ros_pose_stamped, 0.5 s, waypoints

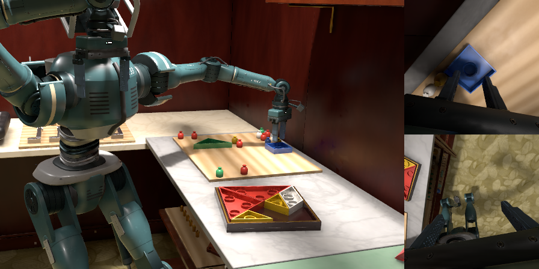R 355 -217 400, 0 0 -100, 0 -100 0, 110. L 233 748 70, 2 0 -100, 2 -100 0, 44. Base. Camera 1242 -884 600, -63 73 -27, 75 66 3
right_pose: {position: {x: 0.3550, y: -0.2172, z: 0.3996}, orientation: {x: -1.000, y: 0.000, z: 0.000, w: 0.000}}
right_gripper: {position: 0.1100}
left_pose: {position: {x: 0.2333, y: 0.7480, z: 0.0698}, orientation: {x: 1.000, y: 0.012, z: 0.009, w: 0.002}}
left_gripper: {position: 0.0443}
base: {forward: 0.0000, left: 0.0000, turn_left: 0.000}

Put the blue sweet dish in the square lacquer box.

right_pose: {position: {x: 0.3554, y: -0.2172, z: 0.3994}, orientation: {x: -1.000, y: 0.000, z: 0.000, w: 0.000}}
left_pose: {position: {x: 0.2315, y: 0.7521, z: 0.0660}, orientation: {x: 1.000, y: 0.011, z: 0.007, w: 0.000}}
base: {forward: 0.0001, left: -0.0002, turn_left: 0.000}
